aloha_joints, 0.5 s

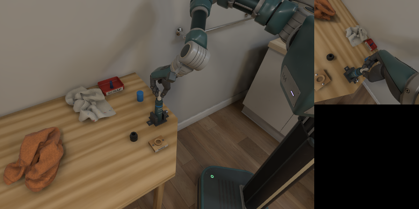R joints 103 29 -115 120 -123 86 -59, 491 -47 954, 0 0 -100, 91 -42 0, 4, tips 14 36 124, 23 54 125, 6 55 125, -10 43 56, -22 41 51. Torso joints 707. Base. Camera 435 525 1469, 8 -70 -71, -99 -15 4
[1.793, 0.503, -1.999, 2.094, -2.142, 1.504, -1.027, 0.04, 0.014, 0.036, 0.124, 0.023, 0.054, 0.125, 0.006, 0.055, 0.125, -0.010, 0.043, 0.056, -0.022, 0.041, 0.051, 0.707, 0.000, 0.000, 0.000]

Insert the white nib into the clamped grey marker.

[1.788, 0.500, -2.002, 2.094, -2.146, 1.504, -1.022, 0.00, 0.015, 0.046, 0.121, 0.023, 0.050, 0.124, 0.006, 0.050, 0.123, -0.010, 0.042, 0.057, -0.021, 0.041, 0.052, 0.707, 0.000, 0.000, 0.000]
